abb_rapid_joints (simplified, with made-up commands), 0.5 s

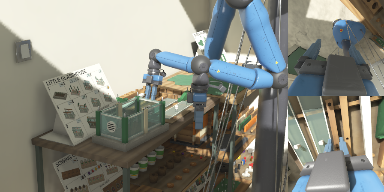R joints 33 6 90 15 -98 -96, 436 -377 62, 11 24 -97, 91 -42 0, 24. L joints 15 -35 142 0 -107 -15, 212 251 155, 0 0 -100, 0 -100 0, 94. Torso joints 776. Base. Camera 301 1917 734, 7 -96 -28, -100 -7 1
T_ROB_R: MoveAbsJ [32.8,6.1,89.6,15.0,-97.6,-96.2], v10, fine, tool0;
T_ROB_R: g_MoveTo 24.0;
T_ROB_L: MoveAbsJ [15.2,-35.2,142.0,0.0,-106.9,-15.3], v10, fine, tool0;
T_ROB_L: g_MoveTo 94.0;
Set_torso [776.0];
Set_base [0.0,0.0,0.0];

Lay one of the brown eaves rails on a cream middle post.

T_ROB_R: MoveAbsJ [32.8,6.3,85.0,14.9,-93.3,-97.3], v50, fine, tool0;
Set_base [-0.1,0.0,0.0];
